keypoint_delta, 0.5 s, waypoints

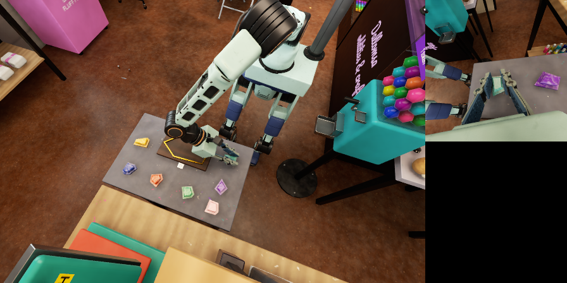R 97 714 279, 71 70 -12, -17 1 -99, 24. Base. Camera 745, 2 90 44, 100 -2 0

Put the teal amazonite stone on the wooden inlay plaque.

R488456494497499511507499522 B500500500
